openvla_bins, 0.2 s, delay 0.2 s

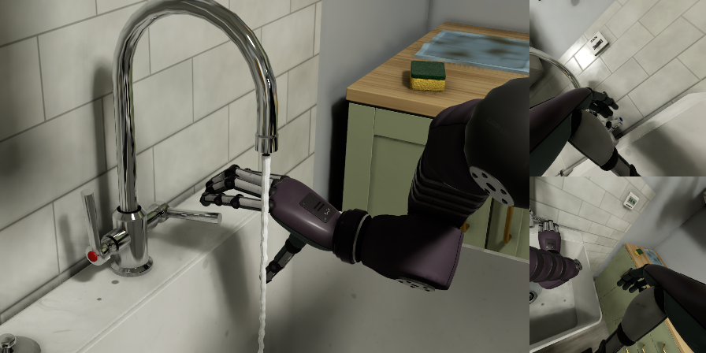R 380 -76 864, -2 91 42, -28 -40 87, 114, tips 15 -24 137, 21 109 141, 4 109 141, -13 110 136, -28 111 118. L -30 73 1099, -74 37 56, 51 86 11, 114, tips 15 24 137, 21 -109 141, 2 -104 141, -9 -103 137, -28 -108 120. Camera 1418, 2 -91 -42

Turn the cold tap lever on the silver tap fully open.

128 128 128 128 128 128 255 128 128 128 128 128 128 128 128 128 128 128 128 128 128 128 159 122 116 128 136 132 255 128 128 128 128 128 128 128 128 128 126 127 127 128 130 129
